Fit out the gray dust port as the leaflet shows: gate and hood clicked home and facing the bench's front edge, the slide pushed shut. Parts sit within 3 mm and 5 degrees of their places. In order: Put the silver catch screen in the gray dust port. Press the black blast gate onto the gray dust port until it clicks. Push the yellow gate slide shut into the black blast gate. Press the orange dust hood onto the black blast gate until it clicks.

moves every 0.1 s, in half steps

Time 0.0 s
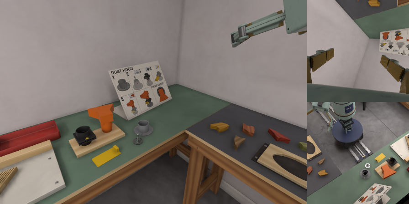C526 R586504378511535593402521503176e571377233

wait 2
R499502502
R496502502499498497500
R492504505497496493500
R490506505495496492500
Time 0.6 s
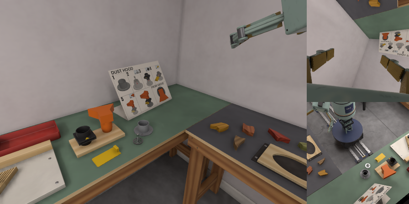C526 R585505379510535593403523502176e571377234

R489508507496494491500
R486510508496492488500
R483512509494492487500
R479512511493490484500
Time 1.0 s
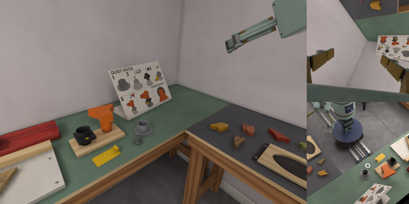C526 R582507380509538592405532496176e570378236

R478514513491488483500
R476516513492486481500
R471516513491486480500
R470520515490484478500
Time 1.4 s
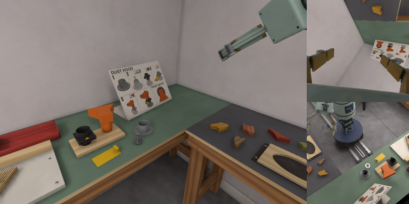C526 R576510383506542590412545485176e568379238

R467520515491482476500
R465522516489480475500
R461520514489480475500
R461520514489478472500
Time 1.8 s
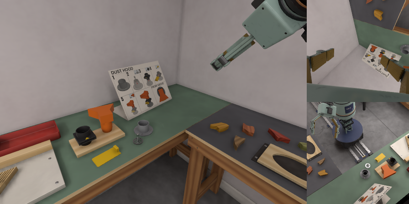C526 R569515387502548588426560469176e566380242

R459524515489476472500
R456526515489474472500
R456526515490474471500
R453526512488472469500
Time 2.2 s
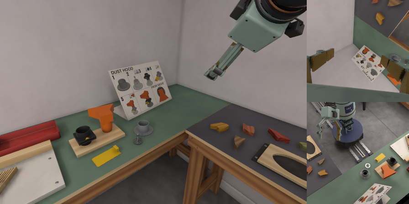C526 R559521390498554584450572452176e564382246

R450524510489470468500
R452524511489468468500
R447528510491468469500
R447526510491466469500
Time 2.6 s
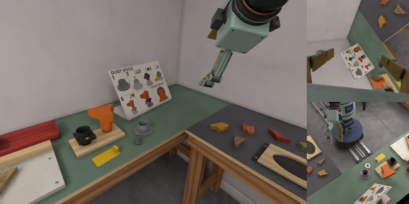C526 R548526392494562579482577439176e560384251

R446526508491466469500
R448526506491464469500
R445526502490464471500
R445524502490464471500
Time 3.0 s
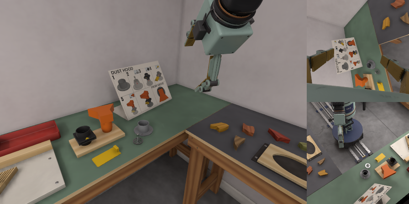C526 R536532393490569572519572434176e556386255

R443524501492462470500
R443526501494462471500
R445526498493462473500
R444522497493462473500
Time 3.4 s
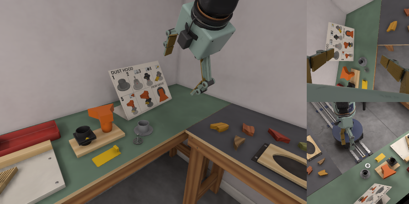C526 R525538393487575565554560441176e551388259

R445520495493462473500
R443522494493462473500
R444522492494462475500
R445520490496462476500
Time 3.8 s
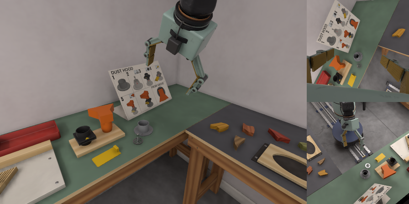C526 R514543392486580558580543459176e546391263

R448520490494462478500
R451518489495464481500
R455518489495466481500
R458514489496466484500
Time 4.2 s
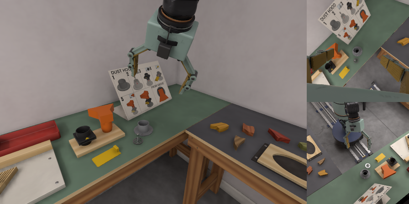C526 R504547389485585551595527483176e541393265

R461514491496468484500
R464514490495470485500
R464512490497472486500
R470512491497474486500
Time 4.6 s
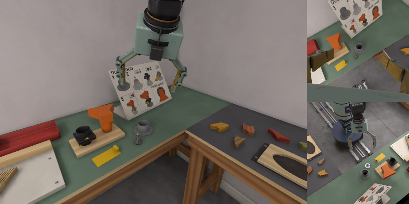C526 R496550387485588545599514506176e537395267

R471510490497474489500
R473508491496476491500
R477508491496480491500
R479508492498482492500
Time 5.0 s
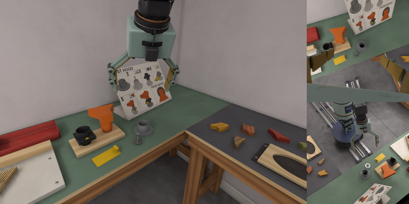C526 R490552385485590540597505524176e534396269

R483506494499484495500
R485504493498486496500
R487504495498488496500
R490504497498490496500
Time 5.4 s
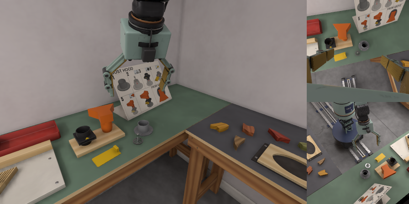C526 R487553383485591538594501534176e532397269

R492504498499494497500
R497502498501496498500
R498500499500498500500
hold
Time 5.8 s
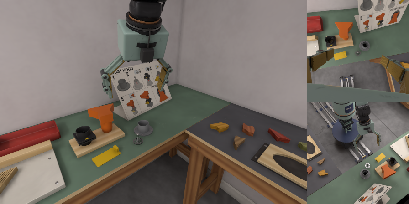C526 R486553383485592537593500538176e532398270

hold
hold
R499516506500500500460
R495534513500500500460
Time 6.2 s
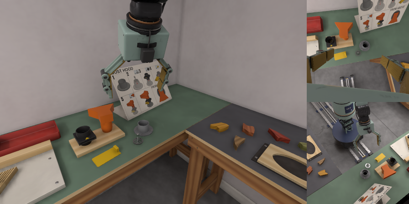C526 R485554383485592537593500538175e531398271

R492554521500500500460
R492562525500500500460
R492556525500500500460
R494540517500500500460
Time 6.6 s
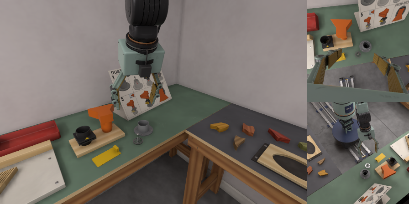C526 R483567389485592536593500538121e528406280

R499518506503500499460
R499506502503500499460
R498500499502502501460
R500500500500500500460
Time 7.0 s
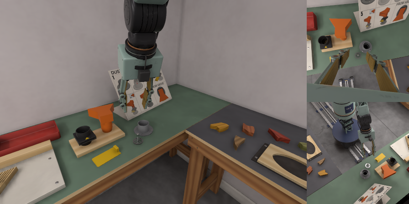C526 R483569390485592537593500537064e527408282

R503500499500500500472
hold
R500500500
R500502500
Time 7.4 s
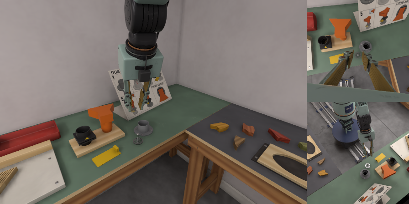C526 R483569389485592537593500537036e527408282

R500514500e500514500
R500530500e501530498
R500544500e500542500
R500550500e498546503
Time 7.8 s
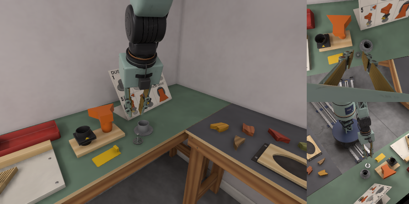C526 R483577389485592536593500537036e527413282

R500548500e498544503
R500542500e500540500
R500538500e500540500
R500542500e500542500
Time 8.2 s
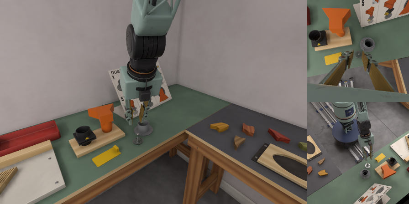C526 R483587389485592537593500537036e527423283

R500544500e500542500
R500540500e500540500
R500536500e501538498
R500528500e501534494
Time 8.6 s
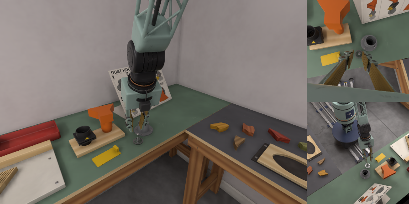C526 R483595389485592537593500537036e527432283

R500514500e501522494
hold
hold
hold
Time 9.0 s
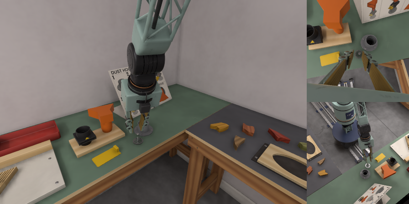C526 R483596390485592537593500537036e527435282

R500504500
hold
R503506502
R508514507
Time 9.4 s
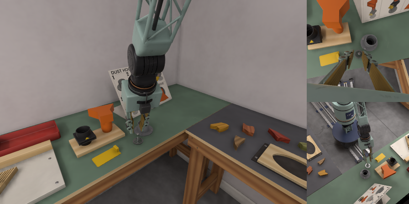C526 R484597390486592537593500537036e527435282

R507526511
R502536515
R500536516
R497528512502502501500
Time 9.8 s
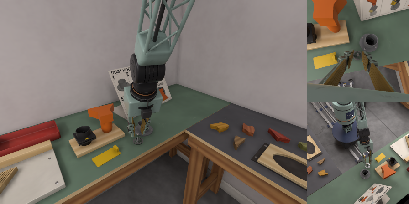C526 R484604393485592536593500537036e526439287

R499514506
R499506502
hold
hold
R500500500500500500464
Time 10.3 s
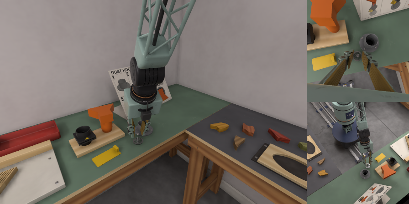C526 R484606394485592537593500537036e525441288

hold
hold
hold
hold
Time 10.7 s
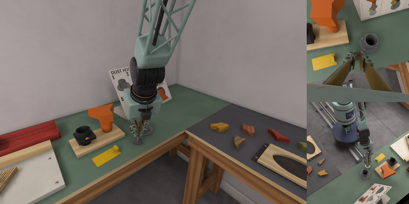C526 R484606394485592537593500537012e525441288

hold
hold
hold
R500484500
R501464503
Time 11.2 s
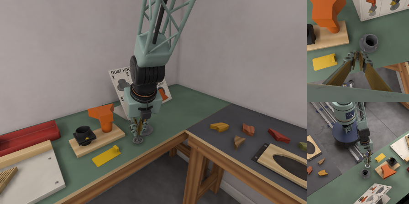C526 R484603394485592537593500537011e526440288

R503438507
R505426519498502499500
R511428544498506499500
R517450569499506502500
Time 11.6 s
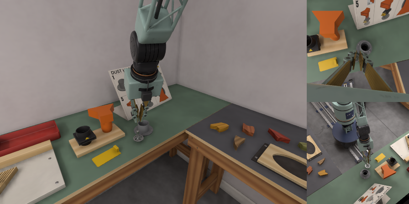C526 R485588400486592537594500534006e529435283

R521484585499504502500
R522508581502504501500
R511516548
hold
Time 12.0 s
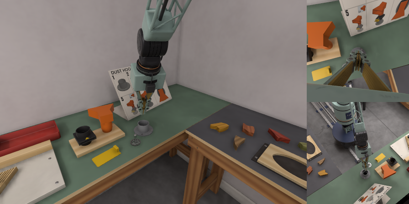C526 R489589414487592536595501532000e530442292

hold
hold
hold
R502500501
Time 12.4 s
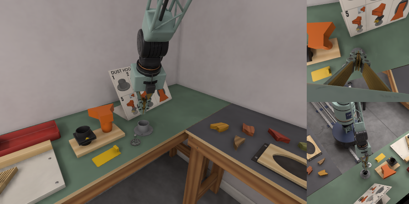C526 R489588414487592537595501532000e530442291

R499502495500500500536
R495506481
R491510464500498500500
R486518442500496500500
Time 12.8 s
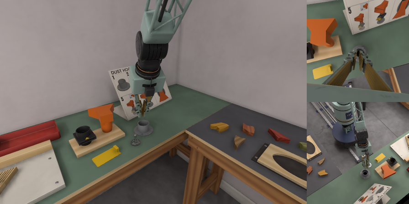C526 R487590408486592537594501533016e530440290

R481524426498494499500
R480524420499494497500
R480522428498494499500
R485518444498496499500
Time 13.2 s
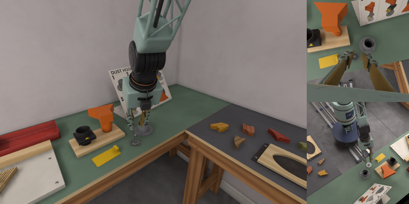C526 R484595391485591538593500537036e528435283

R493514465
R496504484496498500500
hold
hold
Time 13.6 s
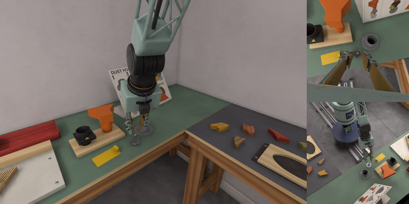C526 R483596388485592537593500538036e527434281

R498510503
R498520508
R496530511
R495534513
